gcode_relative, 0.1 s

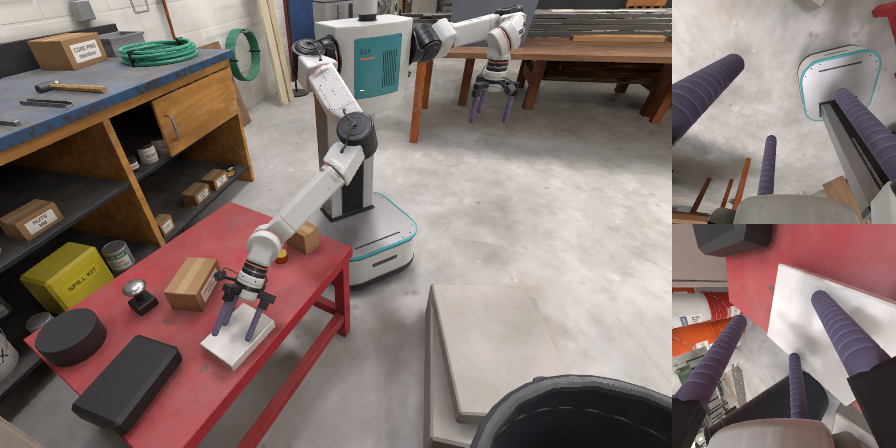R 586 -736 59, 34 -63 -70, -93 -11 -36, 86. L 378 301 356, 0 0 -100, 0 -100 0, 116. Camera 1198 -710 804, -72 35 -61, 46 89 -4

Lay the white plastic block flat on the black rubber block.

T1 G91 G1 X-6.7 Y15.7 Z0.3 A0.2 B0.1 C-3.6 S87.0
T2 G91 G1 X0.0 Y0.1 Z0.0
